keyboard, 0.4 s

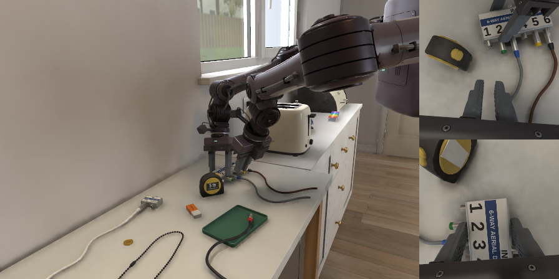R 15 398 931, -5 94 -33, -78 17 60, 56. L 77 336 816, -26 88 39, 82 0 57, 14. Base. Camera 422, -1 29 96, 100 5 0

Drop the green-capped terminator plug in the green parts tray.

R> r1 w1 x10 L> a8 f18 w58 q14
